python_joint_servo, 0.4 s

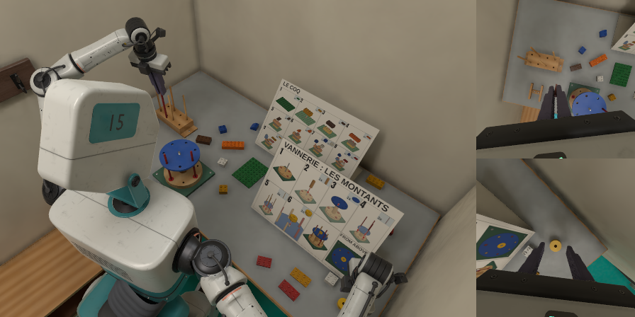R joints 92 121 -87 111 91 -95 61, 198 -590 827, 0 0 -100, -95 -32 0, 56. L joints 131 36 -107 75 -67 100 -139, 528 247 1073, 18 2 -98, 7 -100 -1, 7. Torso joints 237. Base. Camera -184 -427 1812, 57 28 -77, 45 -89 0
right.servo_j([1.605, 2.112, -1.510, 1.931, 1.589, -1.660, 1.069])
right.gripper.move(0.056)
left.servo_j([2.294, 0.624, -1.861, 1.315, -1.178, 1.738, -2.423])
left.gripper.move(0.007)
torso.move(0.237)
base.move(0.000, 0.000, 0.000)

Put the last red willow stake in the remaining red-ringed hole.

right.servo_j([1.605, 2.112, -1.509, 1.932, 1.588, -1.661, 1.070])
left.servo_j([2.381, 0.630, -1.765, 1.585, -1.051, 1.744, -2.272])
left.gripper.move(0.000)
